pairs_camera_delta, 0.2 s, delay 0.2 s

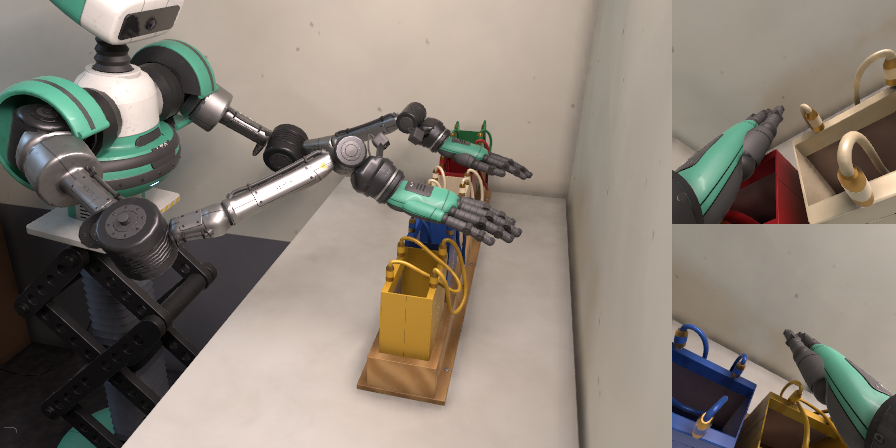R 181 39 999, 34 85 40, 89 -16 -43, 29, tips 55 104 74, 27 144 96, 4 153 102, -18 145 97, -40 123 85. L 309 -63 1364, 28 93 24, -92 19 33, 29, tips 55 -104 74, 27 -143 97, 4 -153 102, -17 -145 97, -40 -123 85. Base. Camera 641, -1 -91 -42

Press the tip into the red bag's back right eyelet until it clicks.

R: position x=+4 y=+2 z=+2 rotation rx=+0.0 ry=-0.1 rz=+0.2 grip=+1 thumb thumb_x=+0 thumb_y=+0 thumb_z=+0 middle middle_x=+0 middle_y=+0 middle_z=-1 ring ring_x=+0 ring_y=+0 ring_z=+0 little little_x=+0 little_y=+0 little_z=+0 | L: position x=+1 y=+20 z=+10 rotation rx=-1.3 ry=-0.1 rz=-0.2 grip=+1 index index_x=+0 index_y=+0 index_z=+0 ring ring_x=+0 ring_y=+0 ring_z=+0 little little_x=+0 little_y=+0 little_z=+0 | base forward=+0 left=+0 turn_left=+0.0
